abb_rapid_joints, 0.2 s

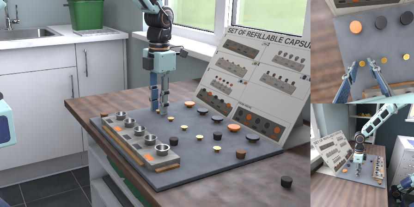R joints -3 46 4 91 -4 42 10, 572 60 37, 0 0 -100, -1 -100 0, 36. Torso joints 353. Camera -34 -797 424, 53 77 -34, 82 -57 0
MoveAbsJ [-3.3,46.3,4.2,91.5,-4.3,42.3,9.7], vmax, fine, tool0;
g_MoveTo 36.4;
Set_torso [353.0];

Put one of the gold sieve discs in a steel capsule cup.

g_MoveTo 15.4;
